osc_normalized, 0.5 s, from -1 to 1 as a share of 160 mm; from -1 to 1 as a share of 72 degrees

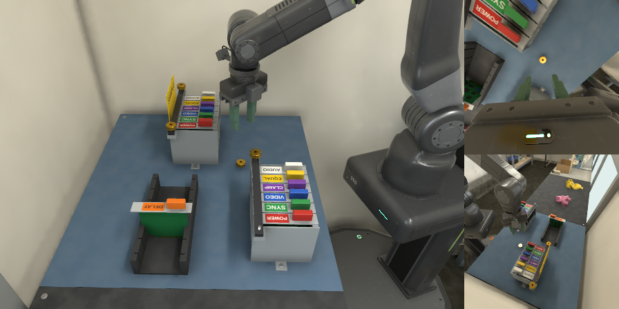R 458 -197 159, 0 0 -100, -93 -38 0, 42. Camera 713 471 650, -25 -72 -64, -95 32 1

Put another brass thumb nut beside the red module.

[-0.001, -0.046, -0.579, 0.001, -0.005, 0.060, 0.24]
